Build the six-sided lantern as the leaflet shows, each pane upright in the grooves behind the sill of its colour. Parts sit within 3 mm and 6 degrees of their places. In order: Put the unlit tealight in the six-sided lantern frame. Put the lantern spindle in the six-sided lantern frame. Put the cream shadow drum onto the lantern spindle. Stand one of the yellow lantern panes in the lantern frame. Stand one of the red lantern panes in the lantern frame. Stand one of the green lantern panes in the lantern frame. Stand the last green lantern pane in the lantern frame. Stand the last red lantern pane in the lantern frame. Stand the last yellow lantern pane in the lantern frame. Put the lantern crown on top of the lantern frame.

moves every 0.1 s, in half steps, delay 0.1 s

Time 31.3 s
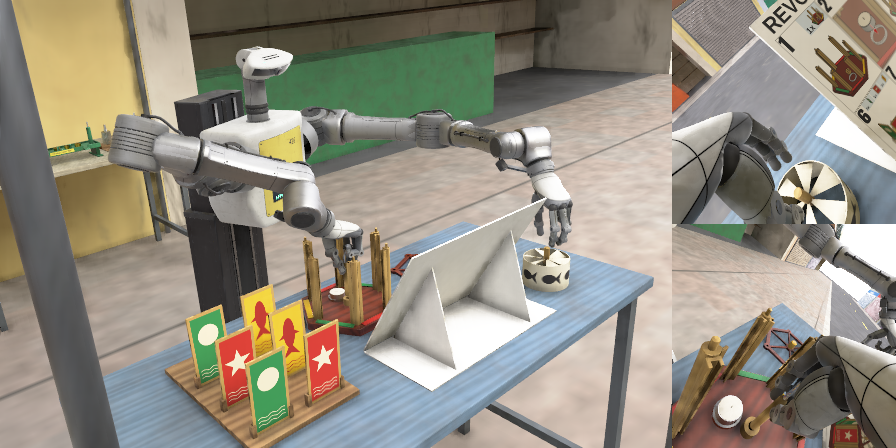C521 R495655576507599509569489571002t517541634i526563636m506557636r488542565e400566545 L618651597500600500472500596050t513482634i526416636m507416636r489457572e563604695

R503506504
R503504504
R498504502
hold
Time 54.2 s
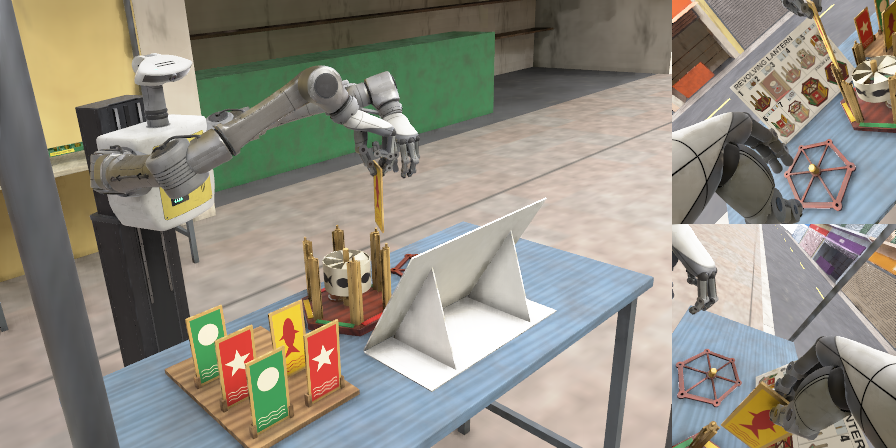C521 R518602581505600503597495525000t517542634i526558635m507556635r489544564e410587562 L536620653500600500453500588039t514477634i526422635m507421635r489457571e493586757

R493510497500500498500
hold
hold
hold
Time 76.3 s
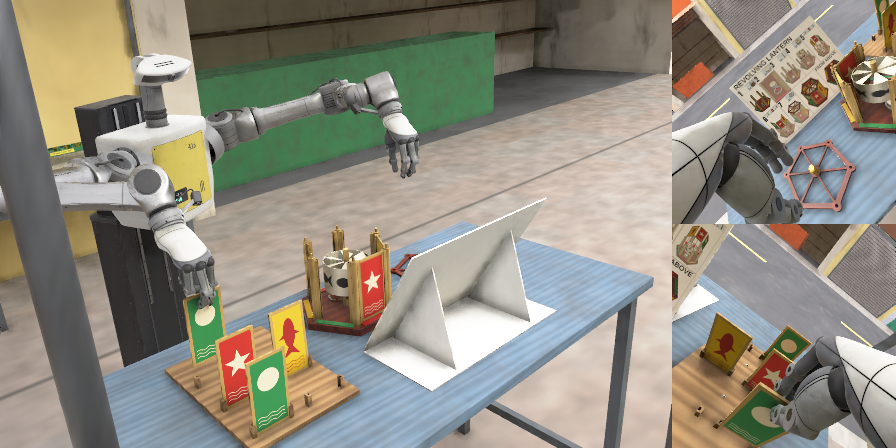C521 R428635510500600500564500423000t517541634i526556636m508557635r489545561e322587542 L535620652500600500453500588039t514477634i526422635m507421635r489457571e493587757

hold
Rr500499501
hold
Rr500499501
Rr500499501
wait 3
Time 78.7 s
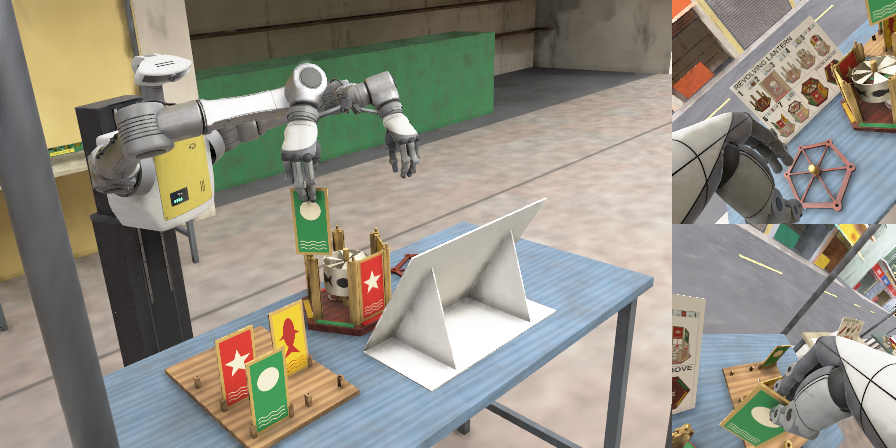C521 R483599553499600497474497404000t517541634i526556636m508557635r489542566e402561566 L535620652500600500453500588039t514477634i526422635m507421635r489457571e493586757

R539520531498520500500e555482565
R512540512e519490527
R496532499500500498500e503496506
hold
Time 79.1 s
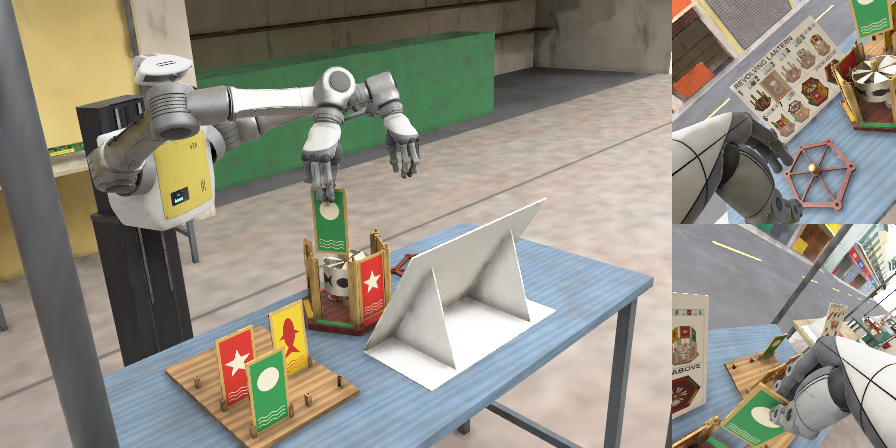C521 R489605557498600496465495406000t517541634i526556636m508557635r489542566e408557574 L536620652500600500453500588039t514477634i526422635m507421635r489457571e493586757

hold
hold
hold
hold
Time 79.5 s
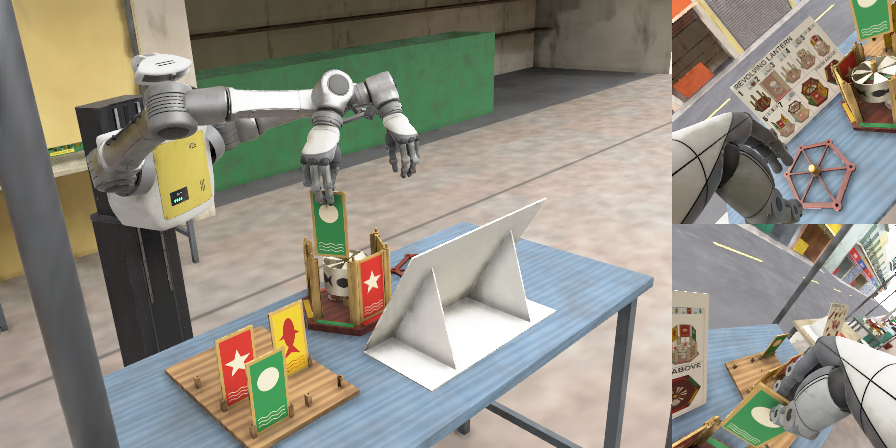C521 R489605557498600496466495406000t517541634i526556636m508557635r489542566e408557574 L536620653500600500453500588039t514477634i526422635m507421635r489457571e493586757

R495500497
hold
hold
hold
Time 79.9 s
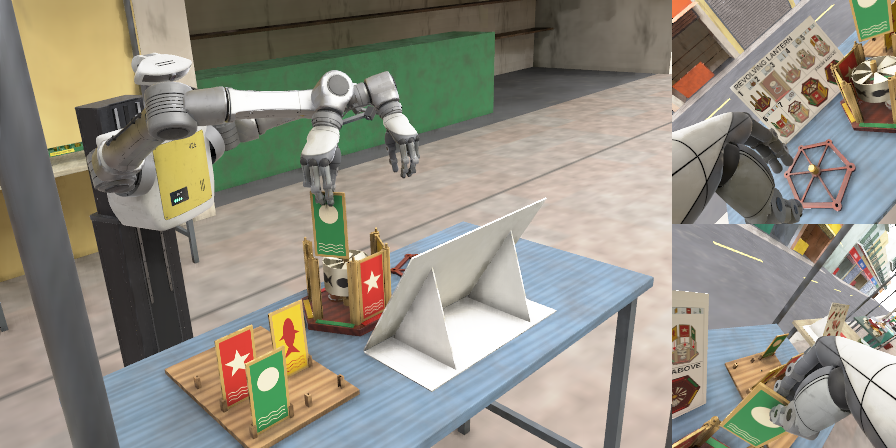C521 R488605557498600496466496406000t517541634i526556636m508557635r489542566e408557574 L535620652500600500453500588039t514477634i526422635m507421635r489457571e493586757

R498502500
R498506498e508500509
R497508496e506494511
R496506499e504494509
R494508499e503498507
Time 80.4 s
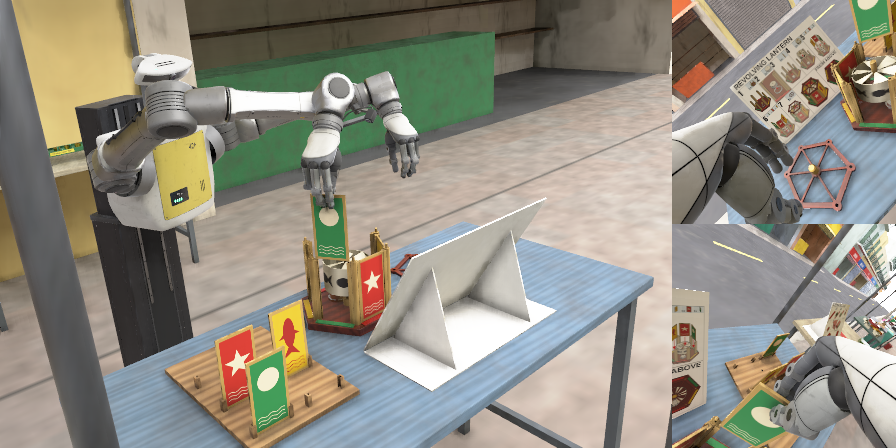C521 R489607556498600496466496406000t517541634i526556636m508557635r489542566e408555575 L536620652500600500453500588039t514477634i526422635m507421635r489457571e493586757

R494508499e503500506
R496504499e505500505
hold
hold
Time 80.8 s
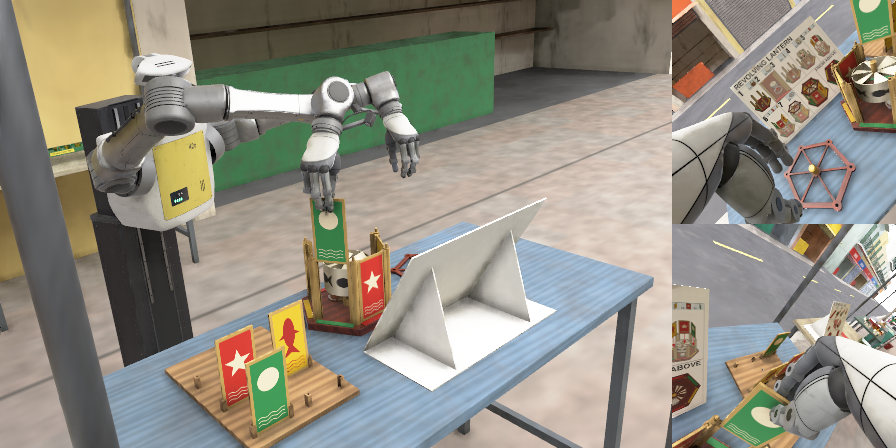C521 R488608556498600496466496406000t517541634i526556636m508557635r489542566e407554576 L535620652500600500453500588039t514477634i526422635m507421635r489457571e493586757

hold
R498524502498500500500e510502510
R499552504e514506511
R499576504498500500500e516524501
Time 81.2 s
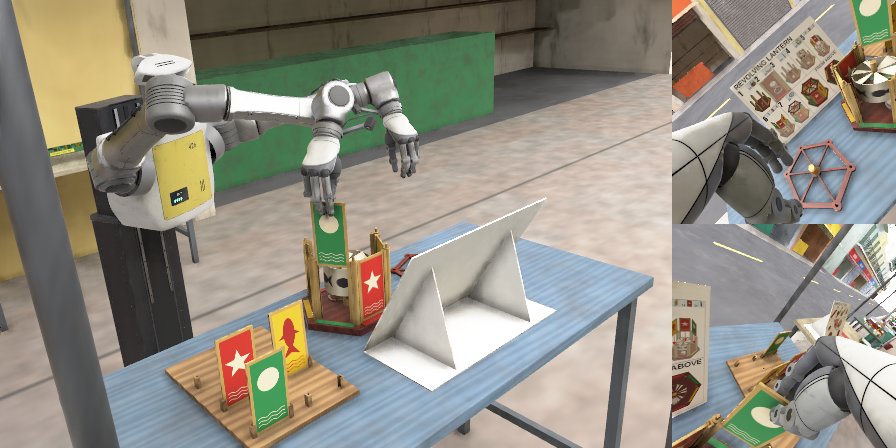C521 R488614556498600495466495406000t517541634i526556636m508557635r489542566e408554577 L535620652500600500453500588039t514477634i526422635m507421635r489457571e493586757

R498590500e519540490
R498596498e520546486
R496594499e520546488
R496580501500500498500
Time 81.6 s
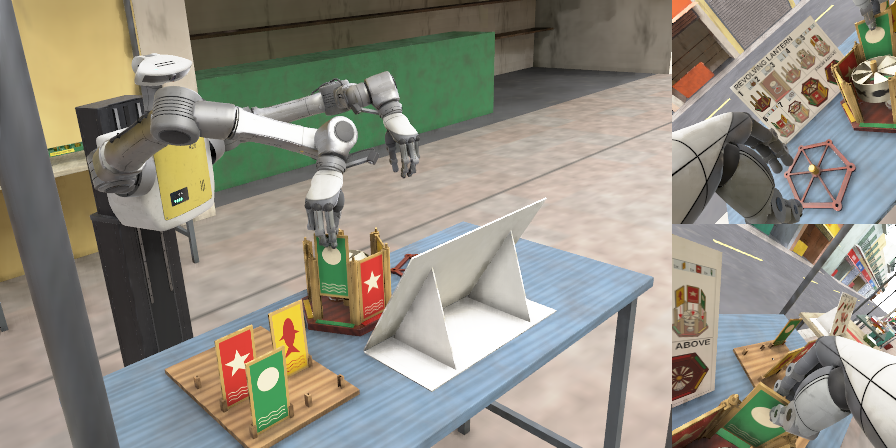C521 R488634556498600494466494406000t517541634i526556636m508557635r489542566e411562574 L535620652500600500453500588039t514477634i526422635m507421635r489457571e493586757

R496560503
R498530500
hold
R496498501
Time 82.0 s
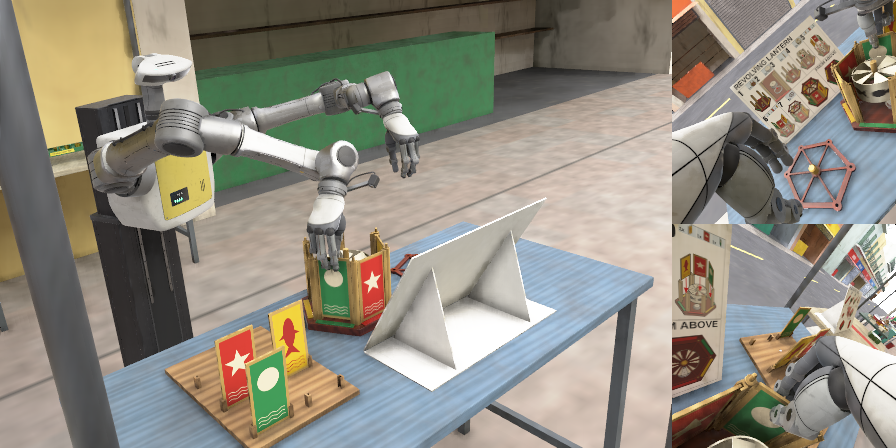C521 R488643556498600494466494406000t517541634i526556636m508557635r489542566e413566573 L535620652500600500453500588039t514477634i526422635m507421635r489457571e493586757

hold
Rt502510497i498494498m499496498r500499501
R498504500t501504499i499498499m500498499
R498508500t500499500i500501500m500501500r500501500
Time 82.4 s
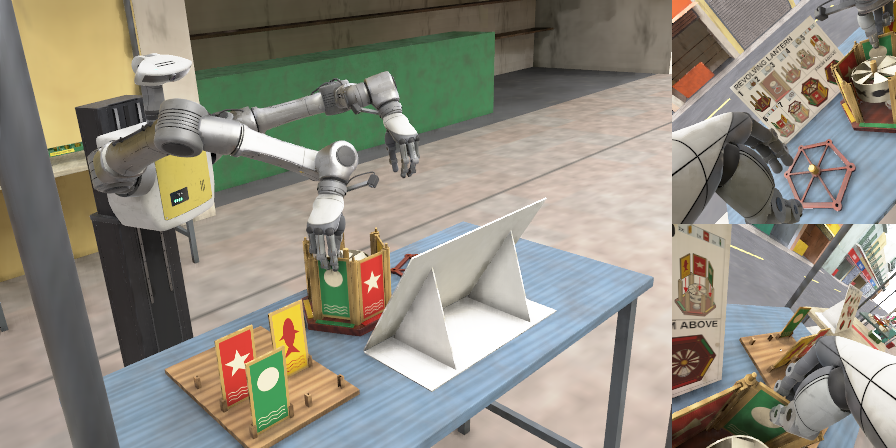C521 R488643556499600494466494406000t517541634i525557636m507557635r489541566e413566573 L535620652500600500453500588039t514477634i526422635m507421635r489457571e493586757

R498508498r500501499
R498506498t500499500i500501500m500501500
Rm500501500
R496494501t500497500i500503500m500503500
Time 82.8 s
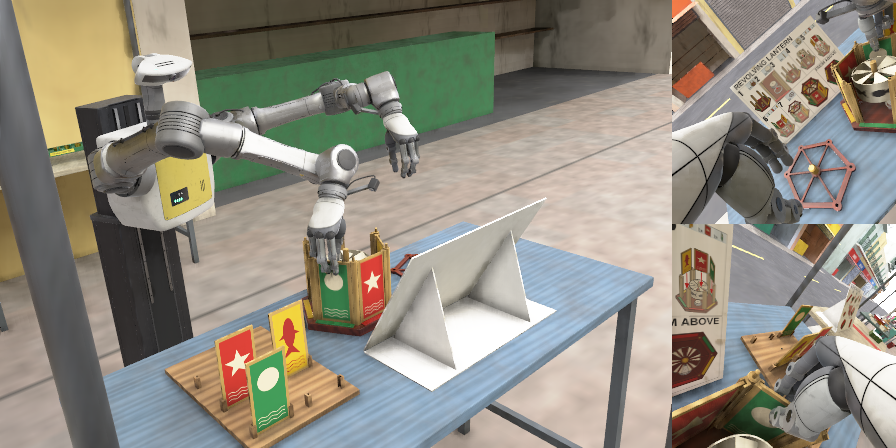C521 R488645556499600494466494406003t517539634i526558636m508559635r489542565e413567573 L535620652500600500453500588039t514477634i526422635m507421635r489457571e493586757

R496466501t499494500i500508500m500508500r500500502
R495438497500498500500t499491500i500512500m500511500r500501504
R488428470500490500500t499491500i500511500m500510500r500501504
R476436439502480500500t499495500m499506500r500501503e454472472
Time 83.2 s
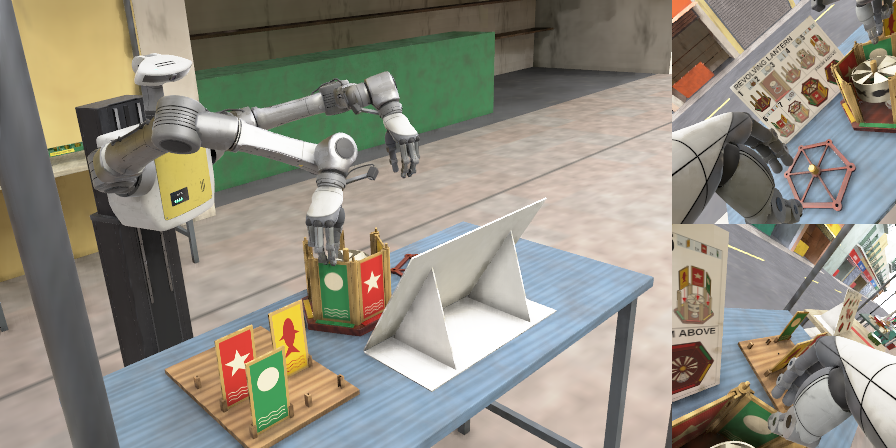C521 R488634554499600494469494405023t515530634i526570636m508570635r489543569e409562572 L536620653500600500453500588039t514477634i526422635m507421635r489457571e493586757

R467460413502470500500t500499500e436482455
R462484397502464500500r500500501e430500444
R461500391502462500500r500500501e428514441
R461506389502462500500e428520444
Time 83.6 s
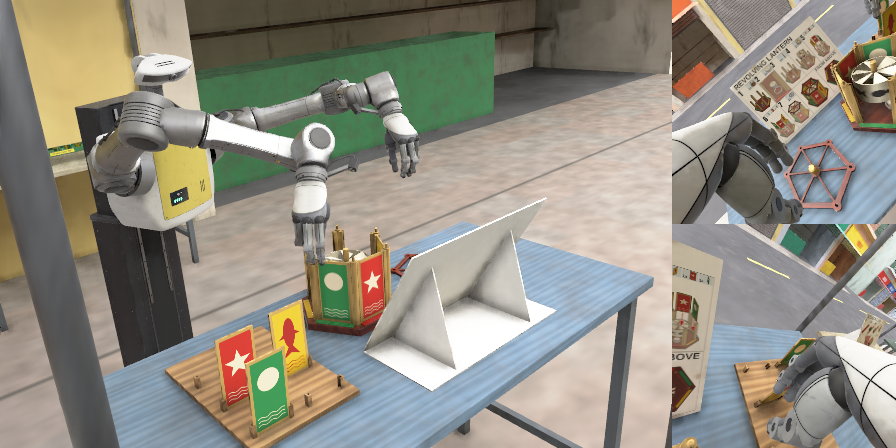C521 R481629533499600496493496400027t515529634i526572636m507572635r489543571e394560561 L535620652500600500453500588039t514477634i526422635m507421635r489457571e493586757

R461510391502462500500e431524450
R461510391502462498500e434526456
R461510391502462498500e440528461
R461510391502462498500e449530467
